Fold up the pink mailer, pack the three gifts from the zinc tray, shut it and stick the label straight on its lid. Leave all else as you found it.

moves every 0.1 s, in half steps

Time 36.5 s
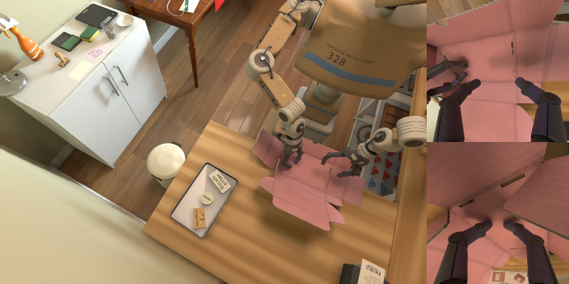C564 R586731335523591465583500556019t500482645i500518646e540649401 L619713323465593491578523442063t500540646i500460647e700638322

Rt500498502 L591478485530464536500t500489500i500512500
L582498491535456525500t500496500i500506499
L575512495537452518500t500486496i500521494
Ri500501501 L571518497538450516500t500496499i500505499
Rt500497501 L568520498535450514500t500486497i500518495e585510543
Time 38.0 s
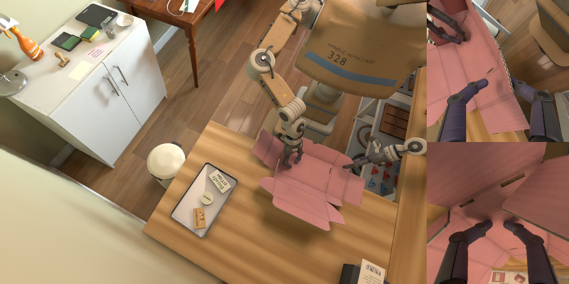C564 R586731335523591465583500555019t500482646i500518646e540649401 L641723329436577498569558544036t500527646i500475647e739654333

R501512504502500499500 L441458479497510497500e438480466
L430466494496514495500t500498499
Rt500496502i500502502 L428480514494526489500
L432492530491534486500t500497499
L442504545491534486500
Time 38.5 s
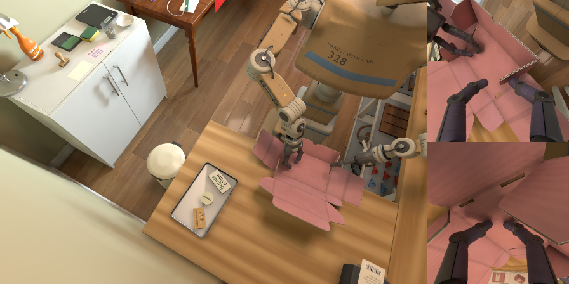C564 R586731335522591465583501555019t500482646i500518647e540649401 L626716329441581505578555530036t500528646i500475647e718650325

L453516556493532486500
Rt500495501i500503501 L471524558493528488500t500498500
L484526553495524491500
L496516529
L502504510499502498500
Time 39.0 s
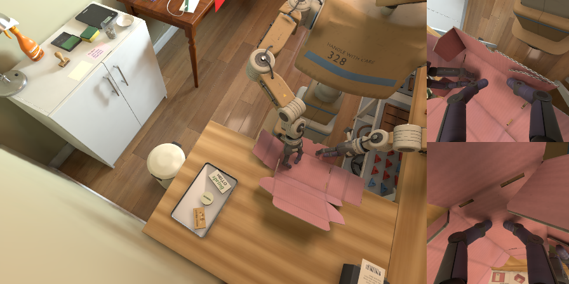C564 R586731335523591466583500556019t500482646i500517646e540649401 L617722342452587514588547505033t500524645i500475647e703652324

L501500504t500502501
Ri500504502
Rt500496502 Lt500503501
Lt500504501
L501496497
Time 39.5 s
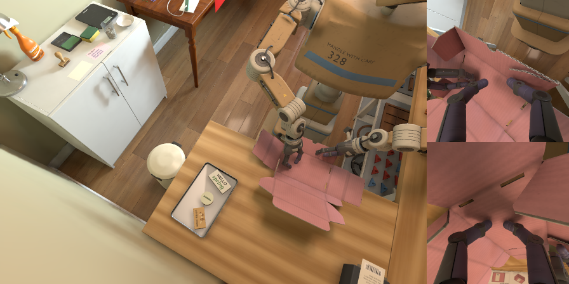C564 R586731335523591466583500555019t500482646i500517646e540649401 L617722343453587514588547505033t500524646i500475647e702651324

L507482480t500504501
L516468464
Ri500505502 L537466456t500502500e541468495
L556470449499502503500t500501500
L564474444491512510500t500499499
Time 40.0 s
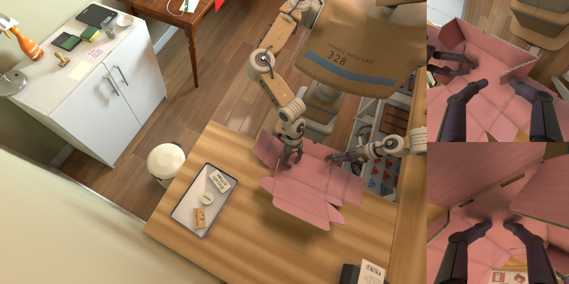C564 R586731335523591466583500556019t500482646i500517646e540649401 L625716333452587513588548505037t500528647i500475647e711646323

L561480441479526519500
Rt500495503 L550482434471536526500
L537486428468542529500
L522498423467544525500
Rt500494502 L511512417463546522500
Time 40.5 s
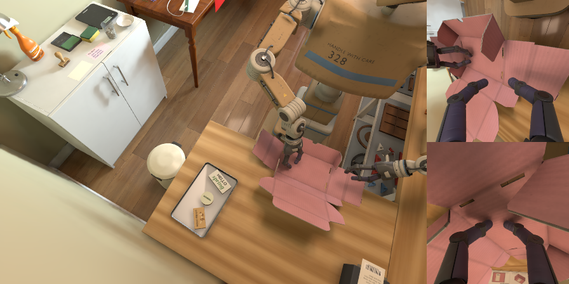C564 R586731335522591465583501555019t500482646i500518647e540649401 L636712314438578511570561464036t500527646i500474647e729645327

L504518415461548521500
L499522417461548521500
L487536426458546520500
L474550443460544519500
Rt500493502 L460554468465536515500
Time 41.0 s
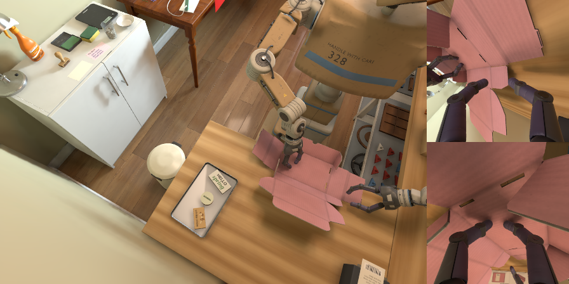C564 R586731335522591465583501555019t500482646i500518647e540649401 L634721293429569515532551420036t500527646i500474647e717650325

L452546492472524511500
L458520518485512506500
Ri500505502 L469494537494502500500
L486472552495496498500e540484500
Rt500493502i500506502 L499460560492496496500e556476502
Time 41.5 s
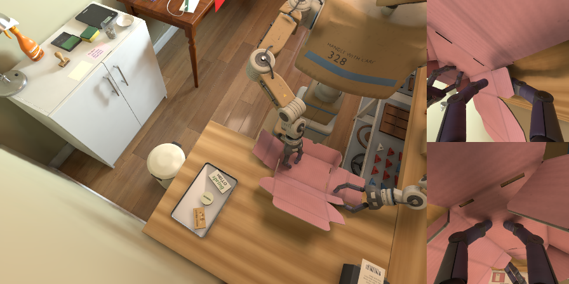C564 R586731335523591466583500555019t500482646i500517647e540649401 L625725298428568513521540411036t500527646i500475647e714652325

L490458566492494496500t500499500e544478503
L472464562490494495500
Rt500494502 L453476556490494495500t500498500
L438488547492496495500t500497500
L431502528
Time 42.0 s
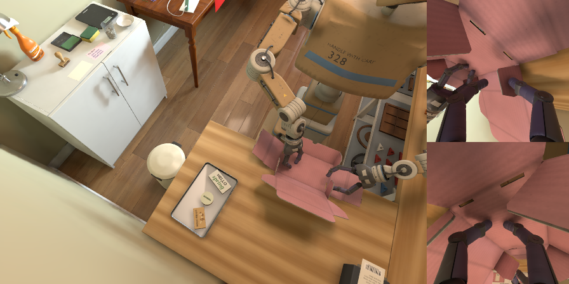C564 R586731335523591466583500555019t500482646i500517646e540649401 L618718311430571503528531409037t500528646i500474647e716649324

Ri500507502 L430514512497500499500t500497500
L441526497
L455528487
Rt500494502 L475518490
Lt500501500
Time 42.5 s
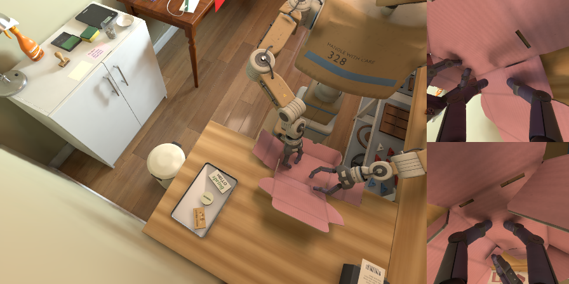C564 R586731335523591466583500555019t500482646i500518646e540649401 L602724311431572502528530409033t500524646i500474647e701653324

hold
Ri500507502 Lt500502500
hold
Lt500502500
hold
Rt500494502 L502498499t500502501
Lt500502501
Lt500503501
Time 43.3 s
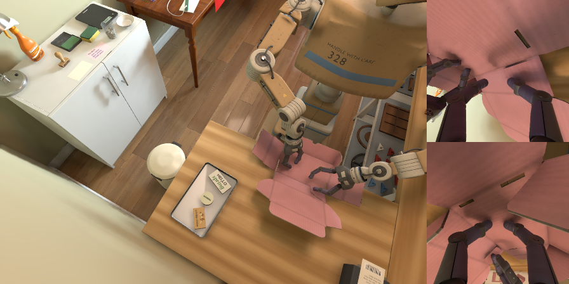C564 R586731335523591465583500555019t500482646i500518646e540649401 L603724311431572502528530409034t500525646i500474647e701653324

hold
Ri500507503
hold
hold
L517482504
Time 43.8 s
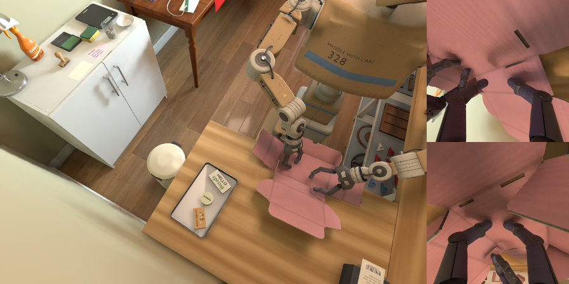C564 R586731335523591465583500555019t500482646i500517646e540649401 L603724311431572502528530409035t500526646i500474647e701653324

Ri500508503 L538466505t500503500
L556462496t500502500
Rt500495503 L568468487500502500500i500499500
L575480489496516501500t500499500
L574492498489530506500t500500499i500498500
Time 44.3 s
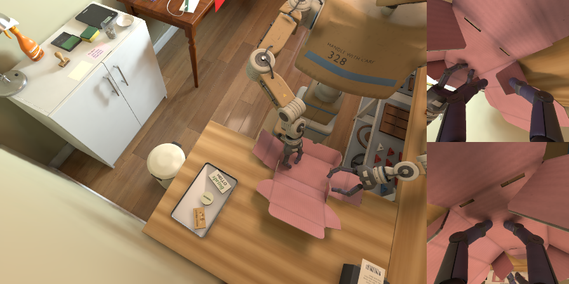C564 R586731335523591465583500555019t500483646i500518647e540649401 L620717309430572505521527406038t500528646i500474647e717648324

R501512504 L571498512486544507500t500500499e550484509
Rt500494502 L563504521481552507500t500502500i500497500e532482505
L549512516480556510500
L534520506479554512500t500503501i500497500
L523524500477554513500t500502500
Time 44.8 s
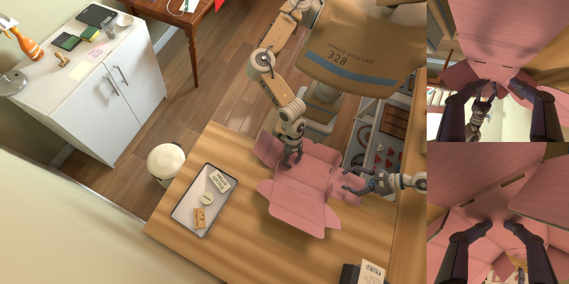C564 R586731335522591465583500555019t500482646i500518647e540649401 L633719313431568524478511403043t500530646i500471647e724646326

Rt500494501 L516526496479548512500i500498500
L507514497488530509500
hold
L501498502
hold
Lt500501500
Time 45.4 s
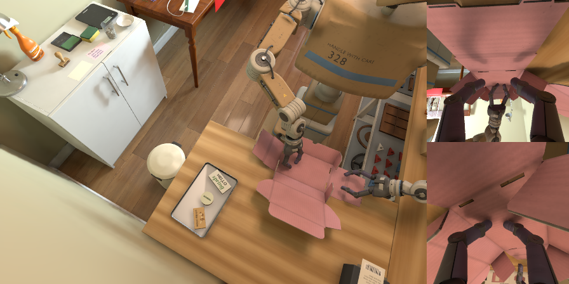C564 R586731335523591466583500556019t500482646i500517646e541649401 L636723312433566534455500411046t500531646i500469647e720647325

Rt500495502i500509503 Lt500511502i500489502
Lt500535500i500465500
Lt500555489i500447491
Lt500555480i500445482
Li500460481
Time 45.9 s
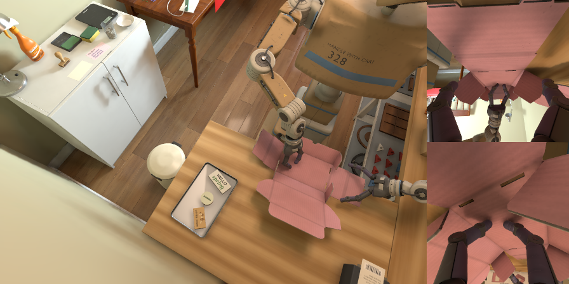C564 R586731335523591466583500556019t500482646i500517646e540649401 L636723312433566533455500410126t500592634i500412638e720647324

Lt500516489i500478487
hold
Lt500504495
hold
Ri500510503 L497500503
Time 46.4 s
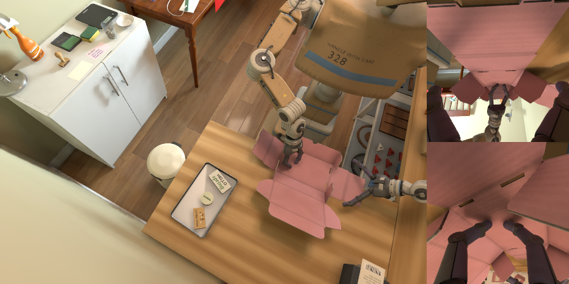C564 R586731335523591466583500556019t500482646i500517646e540649401 L636723312433566533455500410126t500601626i500398629e720647324

L482516509
Rt500496502 L465534515497500499500
L454544519
L449542523
L456528521
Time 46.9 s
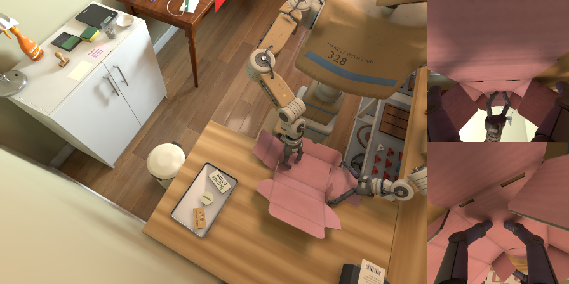C564 R586731335523591466583500555019t500482646i500518646e540649401 L625733316434567533455500411126t500601626i500398629e711653324

L468512518
Rt500495502 L480496514
L489484511
L493476509
L493470509
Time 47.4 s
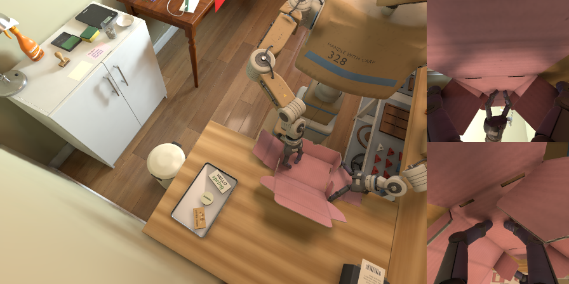C564 R586731335523591466583500555019t500482646i500518646e540649401 L622731319434567533455500410126t500602626i500397628e709654324

L493468509
L495468508t500498502i500504503
Rt500494502 L495476508t500494505i500511508
L494484507t500489507i500517512
Lt500488508i500517512
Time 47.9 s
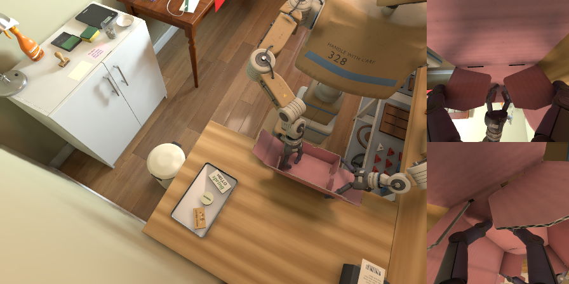C564 R586731335523591466583500555019t500482646i500518646e540649401 L621727320433567533456499410126t500596630i500404633e711651324

L491492505t500488507i500518510
L492494507t500492505i500515508
L492494507t500494504i500514507
L491494505t500488508i500517507
L491494505
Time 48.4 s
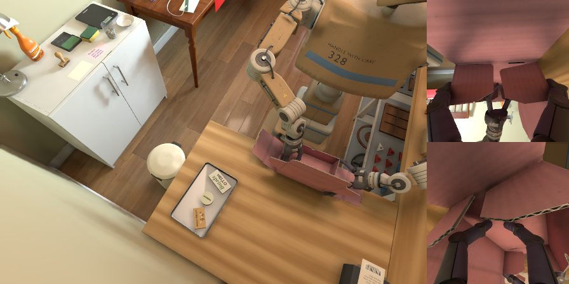C564 R586731335523591466583500555019t500482646i500518646e540649401 L621726320433567533455499410126t500585638i500418640e711650324

Lt500489506i500515505
Rt500496502 Lt500491505i500513505
L494498507t500484509i500520509
Rt500497502i500507503 Lt500487508i500515508
Rt500498501 Lt500490506i500512507
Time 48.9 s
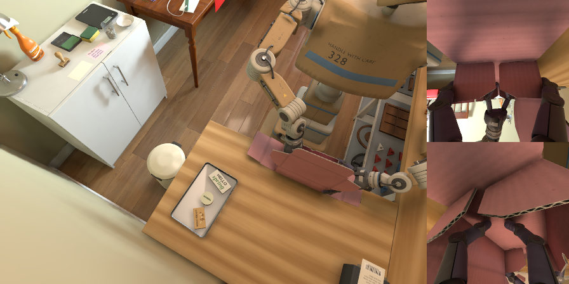C564 R586731334522591465583501555022t500480647i500519647e540649401 L621725320433567532456499410126t500581642i500420642e711650324

Lt500486506i500519508
L493500509t500485506i500522508
Rt500499501i500506502 Lt500488505i500518507
Lt500491504i500514506
Lt500492504i500513506
Rt500500501 Lt500493504i500512506
Rt500500501i500505502
Rt500499500 Lt500494503i500509504
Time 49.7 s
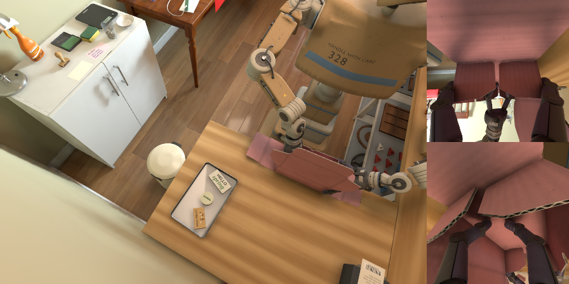C564 R586731334522591465583501555022t500481647i500520647e540649401 L621725320433567532456499410126t500582642i500418642e711650324

Rt500500499i500504502 Lt500497501i500504502
Lt500500499i500500499
Rt500501500i500504502 Lt500502498i500498498
hold
Rt500502500 Li500499500
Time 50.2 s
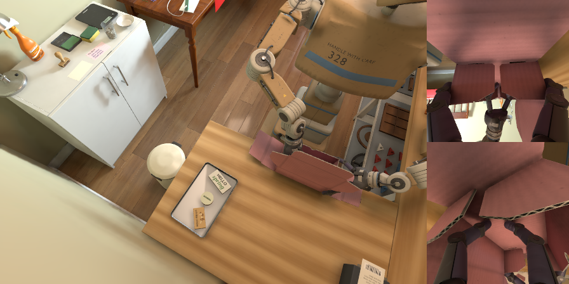C564 R586731334523591466583500555022t500480646i500519647e540649401 L620726320433567532456499410126t500586639i500414639e711650324

R500508506i500503501 Li500501501
R500488506t500502500 Lt500497502i500505502
R496464508500502500500t500501500i500504501 Lt500496503i500508504
R491430510497514497500i500501500 Li500506503
R485412518495524493500t500497500i500500499 Li500504502
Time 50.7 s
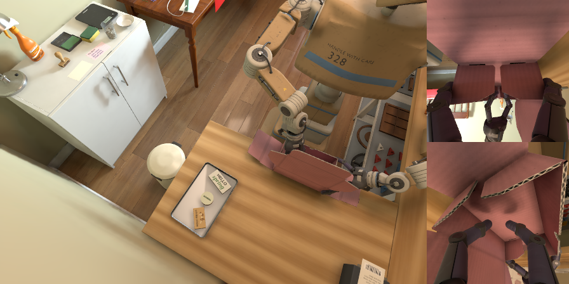C564 R585723335522591464586500552024t500481646i500522648e538645402 L620726320433567533455499410126t500585640i500416640e711650324

R479406529493532492500i500499499 Lt500496502
R467410536488536490500t500496500i500501499
R442438543482526487500
R418474550478512487500t500497500i500503500
R406500550474500486500e418532635
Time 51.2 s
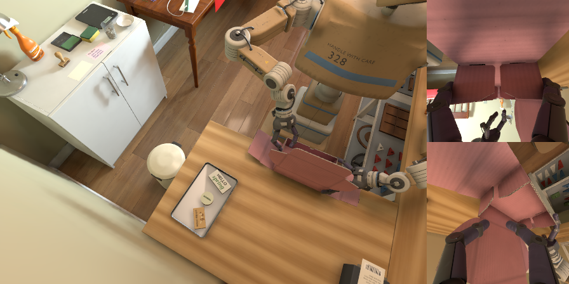C564 R572705344520582447595496530029t500477646i500523647e520641420 L620725320433567533455499410126t500583641i500416640e711650324

R404514551474492488500t500497500i500503500
R405520549474490488500t500498500 Lt500499501i500504502
R404520547472490489500t500497500i500503500
R402520547470492490500
R404524547470492490500t500498500i500502500 Li500503502
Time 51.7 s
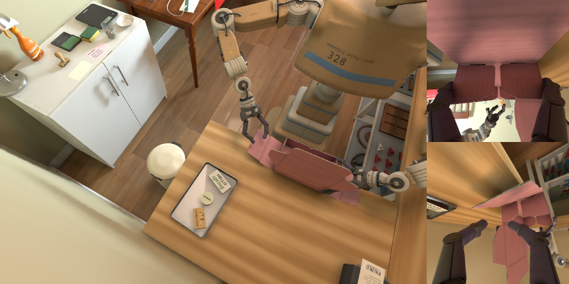C564 R543711358534562429592494540037t500472646i500527647e509649458 L620725321433567533456499410126t500584641i500417641e711650324

R419542539464492490500 Lt500498500i500502501
R434562534457492488500 Lt500499500i500501501
R458570524458496490500
R482564513463498493500 Lt500499501i500502501
R500536504477500496500 Li500504502
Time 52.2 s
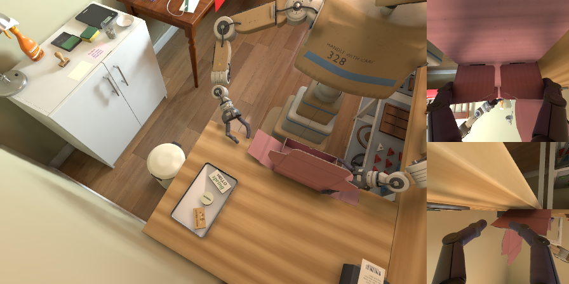C564 R530726364543532416589501546039t500472646i500527647e512662466 L620726321434567533455500410126t500584640i500416640e711650324

R504512500 Li500503501
Li500502501
hold
Li500501501
hold
Lt500499500
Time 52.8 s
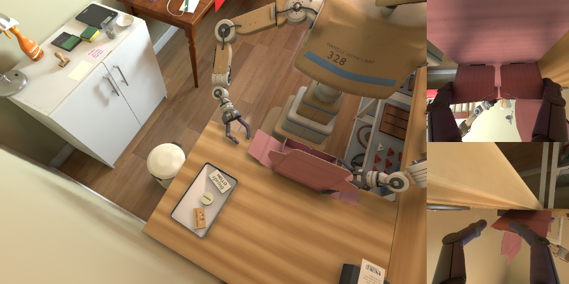C564 R530727364542530415589502545039t500472646i500527647e514664466 L620726321434567533455499410126t500585640i500415640e711650324

R504496500 L503498503i500502501
hold
hold
Lt500498502i500504502
Lt500497502i500505502
R509492496
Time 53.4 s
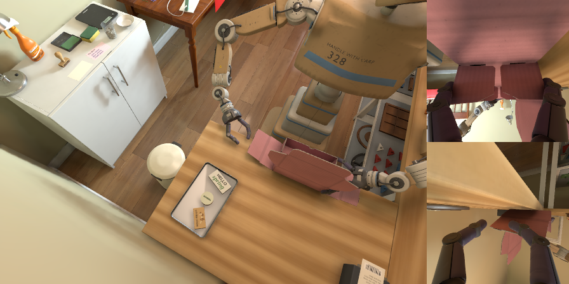C564 R531726364542530415589502545039t500472646i500527647e514664466 L620726321434567533456500410126t500585640i500417641e711650324

R524486489 Li500503501
R535478485502500499500 Lt500498501i500501501
R539470483e494486489 Lt500498501i500502501
R537462484504502499500 Lt500497501i500504502
R535456485505502496500 Lt500498501i500504502
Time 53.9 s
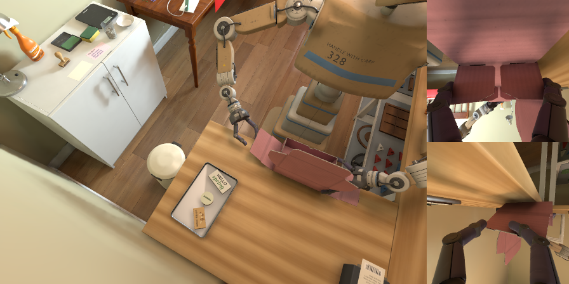C564 R539720360542532415590500544039t500472646i500527647e512661465 L620726321434567533456499410126t500584640i500417641e711650324

R535454485507502495500 Li500503502
R535450485507504495500
R535452485507504495500 Lt500497502i500504502
R537454484509504496500 Lt500498501i500503501
R540460483511506496500
